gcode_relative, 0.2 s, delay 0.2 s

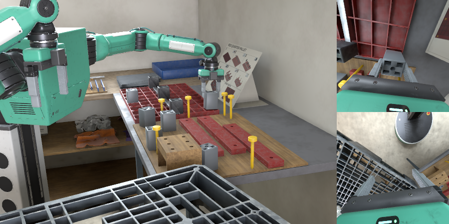R 327 -385 337, 0 0 -100, 0 100 0, 110. L 532 583 89, -1 -9 -100, 88 48 -5, 56. Base. Camera 888 -1210 576, -29 91 -29, 96 29 -4

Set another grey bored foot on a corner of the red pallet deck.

T1 G91 G1 X-0.3 Y-0.5 Z-0.1
T2 G91 G1 X0.8 Y2.6 Z-2.0 A0.7 B-0.2 C0.1 S45.6
